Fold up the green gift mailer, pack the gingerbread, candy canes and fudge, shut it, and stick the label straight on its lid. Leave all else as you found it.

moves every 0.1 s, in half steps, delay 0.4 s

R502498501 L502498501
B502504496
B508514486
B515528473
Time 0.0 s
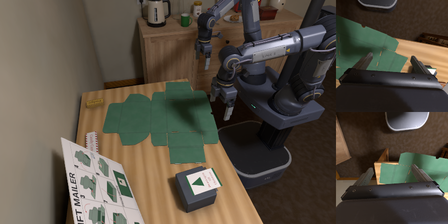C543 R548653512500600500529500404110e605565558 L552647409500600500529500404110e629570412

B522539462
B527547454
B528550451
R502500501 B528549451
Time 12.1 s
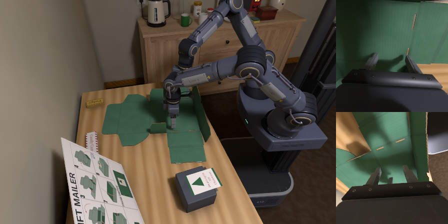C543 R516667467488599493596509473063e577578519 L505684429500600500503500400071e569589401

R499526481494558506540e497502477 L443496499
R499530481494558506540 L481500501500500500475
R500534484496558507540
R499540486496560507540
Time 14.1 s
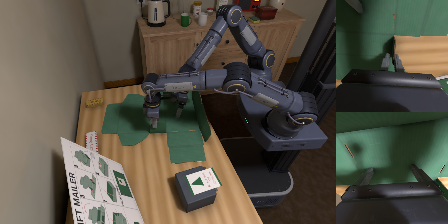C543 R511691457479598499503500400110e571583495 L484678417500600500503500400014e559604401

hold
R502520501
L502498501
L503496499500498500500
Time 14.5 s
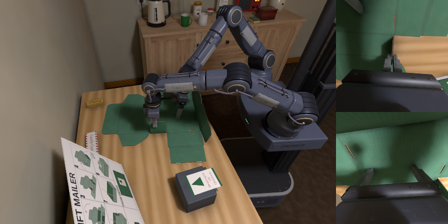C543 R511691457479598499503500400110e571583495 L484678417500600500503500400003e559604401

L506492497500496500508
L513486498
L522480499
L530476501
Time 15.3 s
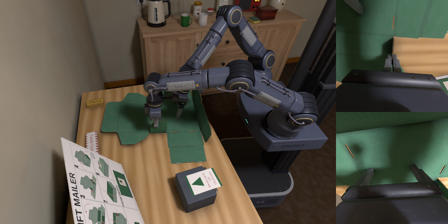C543 R511691457479598499503500400110e571583495 L486677417499600500506500400003e561600400

L555494505499500506500
R501520503 L558502504500500516500
L558512504499502525500
L558522504497502528500
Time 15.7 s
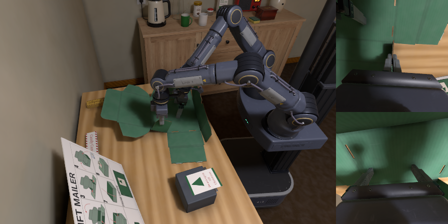C543 R511691457479598499504500400110e571583495 L493673417499600500506500400003e567592398

L555530505498500531500
L550538502498500531500
L540544503499502518500
L527546502500502496500
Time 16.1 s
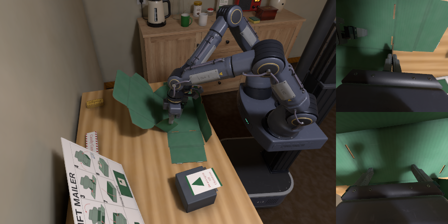C543 R511691457479598499504500400110e571583495 L505674418482598499506500400003e582577395

L511548502500500479500
L500548500502500473508
L494546499502502478500
L492538498
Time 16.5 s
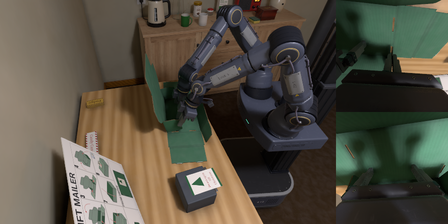C543 R511691457479598499504500400110e570583495 L513679418463593498506500400003e588573398

L494530499500500496508
L496526500
L496520500
L498518499
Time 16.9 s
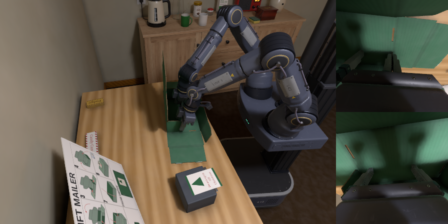C543 R511691457478598499503500400110e570583495 L515688418478598499506500400003e580578396

L498520499
hold
hold
hold
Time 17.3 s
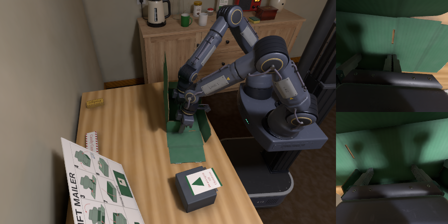C543 R511691457478598499503500400109e571583494 L514691418479598499506500400003e579580397

hold
R510478506500498493460 L498520499500500500490
R519434511500496488460
R517398510500496488460
R523398511500496488500
R539418528502498489500
R557440545502498489460
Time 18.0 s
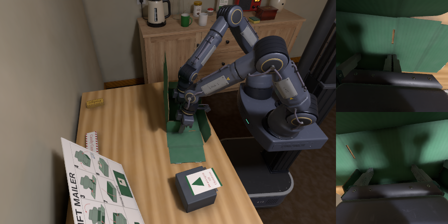C543 R512689458481598500503500400110e571582496 L514691418479598499506500400003e579580397

R572464559501498491460
R579486567501500491460
R582496569501500491460
R582496569501500491460
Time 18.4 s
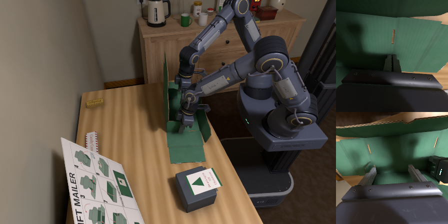C543 R519668463489599500505500400078e582573507 L514691418479598499506500400002e579580397

R583500572501500491463
R579508567501500491500
R557542552
R527576532
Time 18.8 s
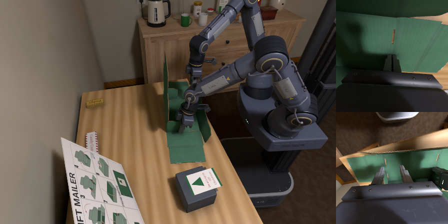C543 R536664477495600499506500400029e596567518 L514691418479598499506500400002e579580397

R508598518
R494596510501500498500
R468572516
R440540527
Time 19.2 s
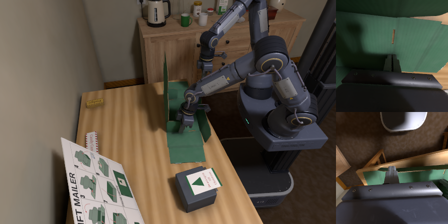C543 R550670489499600499506499400000e602566524 L514691418479598499506500400002e579580397

R425514525
R419504515
R420500490
R427500466
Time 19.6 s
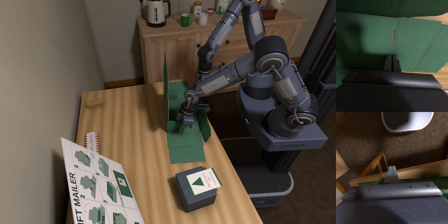C543 R546688493500600500506500400000e588571521 L514691418479598499506500400002e579580397

R441498442 L498520499
R461498428
R488500418
R512500417
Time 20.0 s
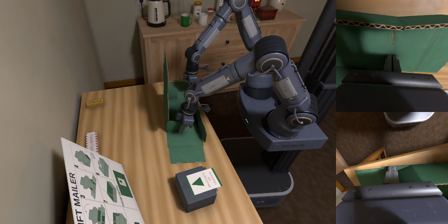C543 R529689494500600500506500400000e578577518 L514691419479598499507500400002e579580397

R539498430
R556500445e515486479
R541500470
R513492489
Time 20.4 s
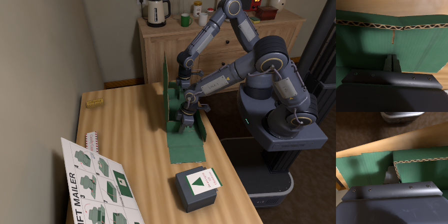C543 R523689481500600500506500400000e574580511 L514691419479598499507500400002e579580397

R489458498
R479420500
R474402505
R472406516
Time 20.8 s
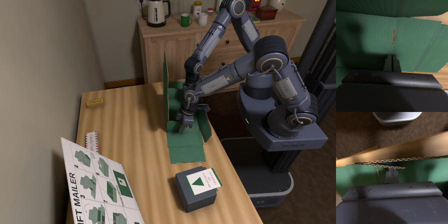C543 R531689469500600500506500400000e576577506 L514691419479598499507500400002e579580397

R471434546492500502500
R473468574483500506500
R475490594477498507500
R477498598478498506500
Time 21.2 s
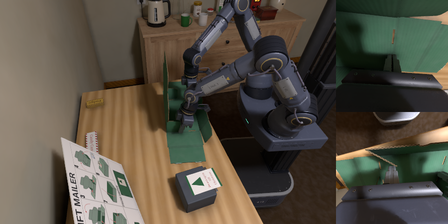C543 R527672470500600500506500400000e582573510 L514691419479598499507500400002e579580397

R477502595480498507500
R477502595482498508500
R477502595482500508500 L498512499503502499500
R478504596480500507500 L498504499505502499500
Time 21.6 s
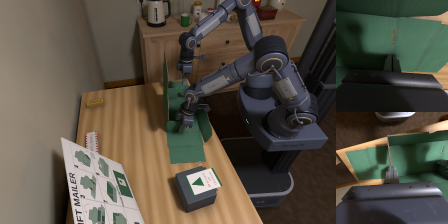C543 R522666483496599489507489401000e586572520 L514691419479598499506500400002e579580397

R483514592478498506500 L499496497507502500500
R486526591476498505500 L501488498509500501500
R492542581474496501500 L500482500511500502500
R496556574473496498500 L501482498508500502500
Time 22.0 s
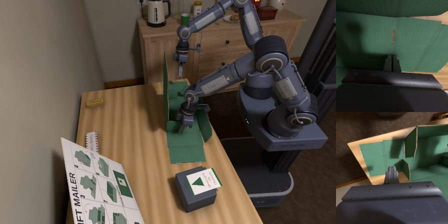C543 R516666507491596472509473404000e590575535 L514691419479598499506501400002e579580396

R497568552475496499500 L501488498506500501500
R499574530477498500500
R502562485484498500500
R505536447
